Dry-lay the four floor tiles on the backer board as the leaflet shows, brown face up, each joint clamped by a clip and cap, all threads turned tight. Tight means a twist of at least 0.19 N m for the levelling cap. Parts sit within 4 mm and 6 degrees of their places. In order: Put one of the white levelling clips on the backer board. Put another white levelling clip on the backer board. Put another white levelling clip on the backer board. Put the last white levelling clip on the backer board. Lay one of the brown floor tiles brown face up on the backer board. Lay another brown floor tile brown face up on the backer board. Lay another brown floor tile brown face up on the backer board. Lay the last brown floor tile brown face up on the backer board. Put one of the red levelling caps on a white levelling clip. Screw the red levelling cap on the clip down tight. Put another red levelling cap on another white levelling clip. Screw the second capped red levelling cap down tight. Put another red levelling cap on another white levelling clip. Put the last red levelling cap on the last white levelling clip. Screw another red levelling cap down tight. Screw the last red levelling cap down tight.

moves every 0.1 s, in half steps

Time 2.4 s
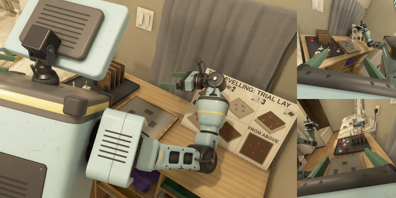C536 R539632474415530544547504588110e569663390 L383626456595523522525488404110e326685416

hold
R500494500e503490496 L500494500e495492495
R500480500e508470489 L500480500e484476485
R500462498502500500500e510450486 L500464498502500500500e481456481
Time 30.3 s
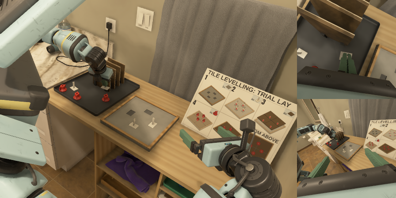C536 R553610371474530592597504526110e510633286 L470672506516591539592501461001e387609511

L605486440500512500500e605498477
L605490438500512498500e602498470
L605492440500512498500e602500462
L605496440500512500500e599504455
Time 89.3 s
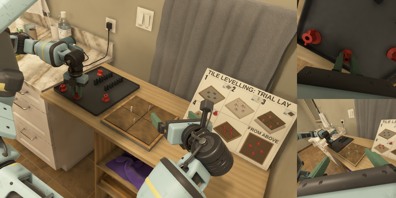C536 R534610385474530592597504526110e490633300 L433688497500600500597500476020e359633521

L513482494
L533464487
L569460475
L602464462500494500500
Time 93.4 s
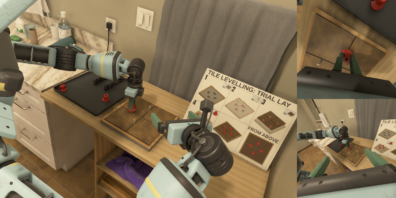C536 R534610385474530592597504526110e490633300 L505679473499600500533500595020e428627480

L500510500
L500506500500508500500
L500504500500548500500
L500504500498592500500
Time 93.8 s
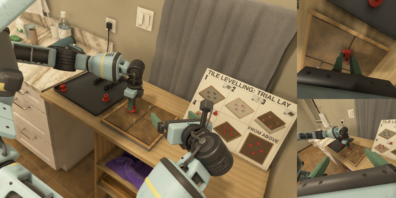C536 R534610385474530592597504526110e490633300 L504680473500600500546500589020e428627480

L500504500498612500500
L500504500500614500500
L500504500500616500500
L500504500500616500500
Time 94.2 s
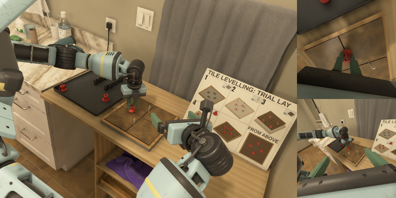C536 R534610385474530592597504526110e490633300 L504680473500600500597500524020e428625482

L500504500500616500500
L500504500500616500500
L500504500500614502500
L500504500500616502500
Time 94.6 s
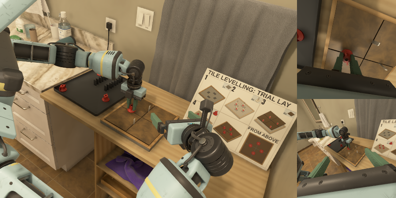C536 R534610385474530592597504526110e490633300 L504680473500600500587500450020e428623482

L500504500498616500500
L500504500498616500500
L500502500500616500500
L500502500500616500500
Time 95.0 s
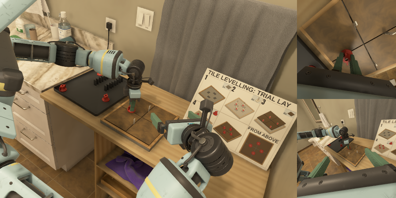C536 R534610385474530592597504526110e490633300 L504681473500600500508500400020e428621483

L500502500500616500500
L500502500500616500500
L502502500500614502500
L502502500500606502500
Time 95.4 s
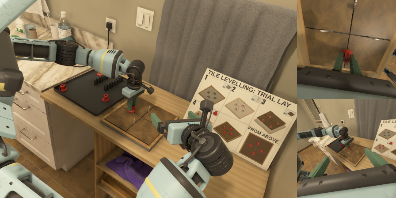C536 R534610385474530592597504526110e490633300 L504681473499600500429499430020e428620483

L500502500500566500500
hold
L500502500500504500500
hold
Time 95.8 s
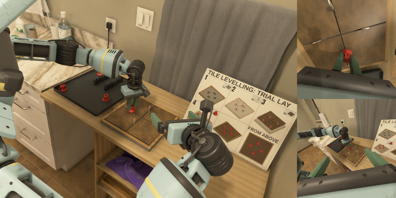C536 R534610385474530592597504526110e490633300 L504681473499600500411499454020e428619483

hold
L502502500500500500524
hold
hold
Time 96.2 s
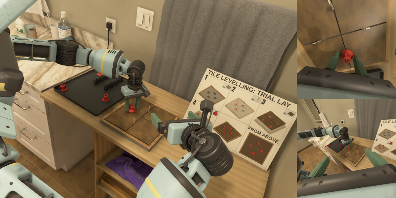C536 R534610385474530592597504526110e490633300 L505681473499600500411499454044e429619483

hold
L500500500500492500500
L498500500500452500500
L498500500500408500500e496512499
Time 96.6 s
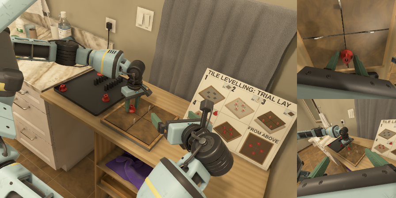C536 R534610385474530592597504526110e490633300 L504681473499600500426499433044e428620483

L500500502500388500500
L500500500500384500500
L500500498502384500500
L500500500502384500500
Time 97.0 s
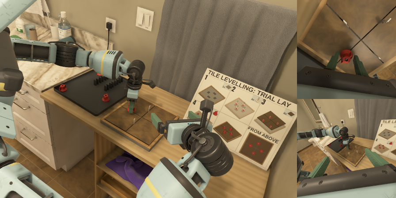C536 R534610385474530592597504526110e490632300 L504681473499600500492500400044e428622482

L500500500500384498500
L500500500500384498500
L500500500500386500500
L500500498500386500500
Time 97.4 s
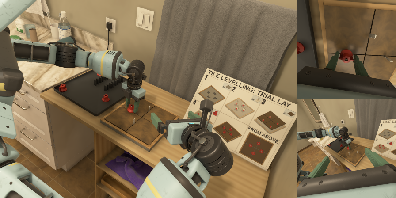C536 R534610385474530592597504526110e490632300 L505681473500600499572500430044e428623482

L500500500502386500500
L500500500500386500500
L500500500500384500500
L500500500500384500500
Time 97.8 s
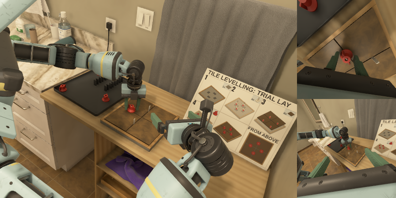C536 R534610385474530592597504526110e490632300 L505681473500600500598500521044e428624482

L500500500500386500500
L500500500500386500500
L500500500500384500500e502514488
L502500500500392500460
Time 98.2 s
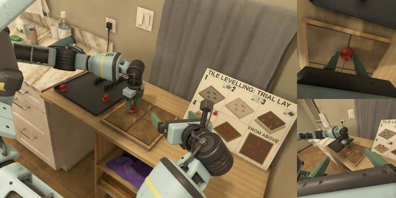C536 R534610385474530592597504526110e490632300 L505681473500600500548500588044e428627480

L500502500500432500460
L500502500500476500460
hold
hold
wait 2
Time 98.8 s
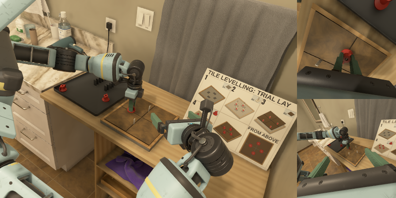C536 R534610385474530592597504526110e490632300 L505681473500600499529501596020e428627479

hold
L500500500502548500500
L500500500500594500500
L500502500500608500500
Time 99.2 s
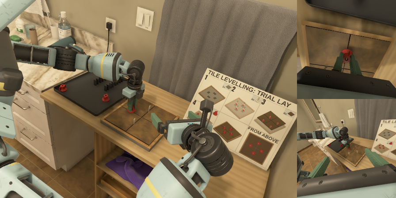C536 R534610385474530592596504526110e490632300 L505681473500600499568501573020e428626480

L500502500500610500500
L500500500500612500500
L500502502500610500500
L500502502500610500500
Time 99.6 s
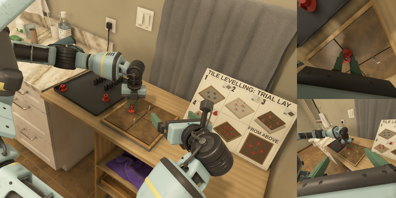C536 R534610385474530592597504526110e490632300 L504681473499600500600501498020e428625481

L502502502500610500500
L502502500500612500500
L502502500500612498500
L502502502498612498500
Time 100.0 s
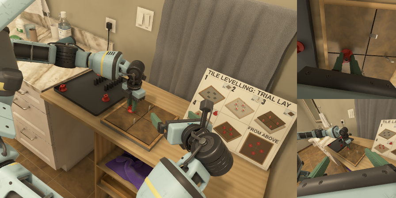C536 R534610385474530592597504526110e490632300 L504681473499600500565500424020e428623482

L502500502498610500500
L502500500500610500500
L502502500500612498500
L502502500500612498500
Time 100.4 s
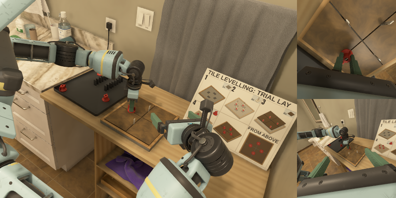C536 R534610385474530592597504526110e490632300 L504681473499600500498500400020e428621483

L502500500500612500500
L502500500500612500500
L502500498500612500500
L502500498498612500500
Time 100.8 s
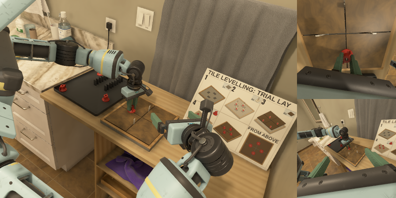C536 R534610385474530592597504526110e490632300 L504681473499600500417500444020e428620483

L502500498498612500500
L502500498500610500500
L502500498500610500500
L500500498500612500500
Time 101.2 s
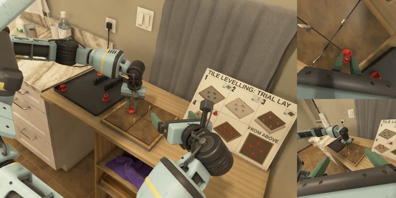C536 R534610385474530592597504526110e490632300 L504681473499600500403499524020e429619483

L500500498498612500500
L500500498498610502500
L500500498500610502500
L500500500500612500500
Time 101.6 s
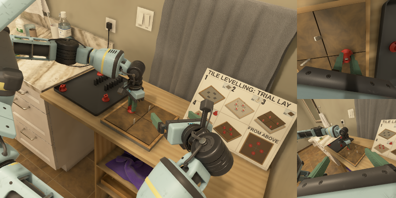C536 R534610385474530592597504526110e490632300 L505682473499600500453500588020e429618483

L500500500500604500500
L500500500500564500500
L500500500500524500500
hold
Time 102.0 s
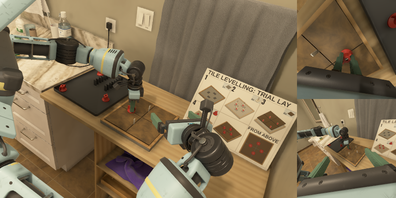C536 R534610385474530592597504526110e490632300 L505682473500600500491500600020e429617483

hold
L500500500500500500524
hold
hold
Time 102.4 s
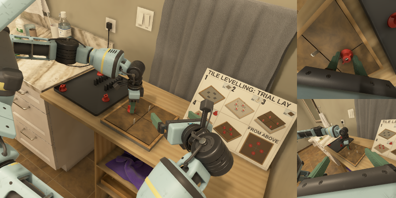C536 R534610385474530592597504526110e490632300 L505682473500600500491500600040e429617483

hold
L500500500500492500500
L500500500500452500500e500510500
L500500500500410500500
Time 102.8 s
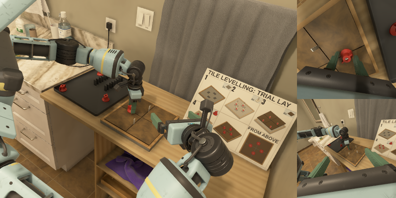C536 R534610385474530592597504526110e490632300 L505682473499600500467500594044e429618483

L500500500500394500500
L500498502502390500500
L500500500500388500500
L500500500500388500500
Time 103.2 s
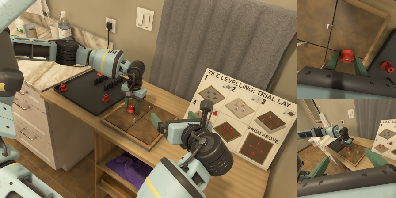C536 R534610385474530592597504526110e490633300 L505681473499600500408500539044e429619483

L500500502500388500500
L498502500500388500500
L498500500502388500500
L500500500502390500500
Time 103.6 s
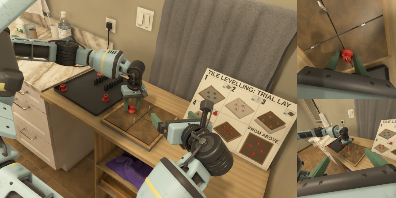C536 R534610385474530592597504526110e490633300 L504681473499600500410499457044e428620483

L500500498500390498500
L500500498500388498500
L500500500500390500500
L500500500500390500500
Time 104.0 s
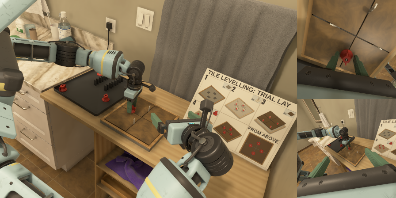C536 R534610385474530592597504526110e490633300 L504681473499600499471499404044e428621483

L500500500500390500500
L500500500500388500500
L500500500502388500500
L500500500502388500500e499512494
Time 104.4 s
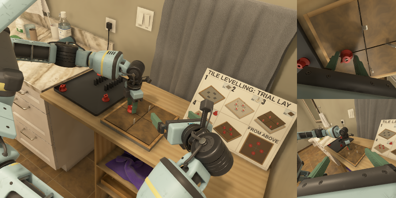C536 R534610385474530592597504526110e490633300 L504681473500600500543500410044e428622482

L500500498500388500500
L500500498500390500500
L500500500500390500500
L500500500500388500500
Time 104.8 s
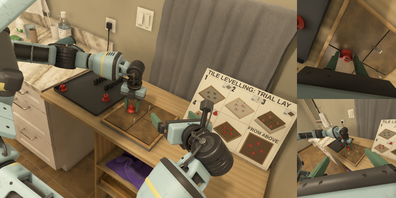C536 R534610385474530592597504526110e490632300 L505681473500600499598500482044e428624482

L500500500502388500500
L500500500502388500500
L500500500500390500500
L500500500500388500500
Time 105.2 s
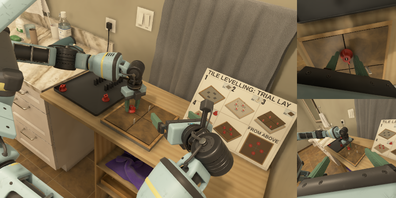C536 R534610385474530592597504526110e490632300 L505681473500600500579500562044e428626481

L500500502500390500500
L502500500500398500460
L502500500502436500460
L500500500500478500460
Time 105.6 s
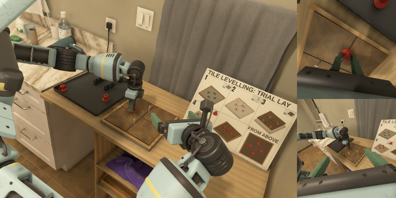C536 R534610385474530592597504526110e490632300 L505681473500600500530500595023e428627479

L500500500500496500473
hold
L500500500
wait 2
L500502500500548500500
